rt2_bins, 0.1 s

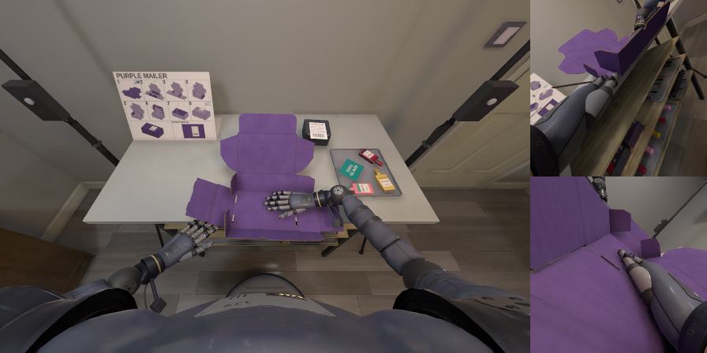R 422 -83 240, 0 47 -88, -1 88 47, 29, tips 56 104 75, 25 143 98, 3 153 103, -18 144 98, -39 123 85. L 280 227 267, 30 -26 -92, -68 61 -40, 27, tips 55 -104 74, 28 -143 97, 5 -149 106, -18 -145 98, -40 -123 85. Base. Head 0 54. Camera 120 2 920, 58 0 -81, 0 -100 0

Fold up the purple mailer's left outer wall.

0 128 128 128 128 128 128 188 128 128 128 128 128 128 128 128 128 128 128 128 128 128 128 132 130 131 127 127 115 178 128 128 128 128 128 128 128 128 127 128 128 128 128 128 128 128 128 128 128 128
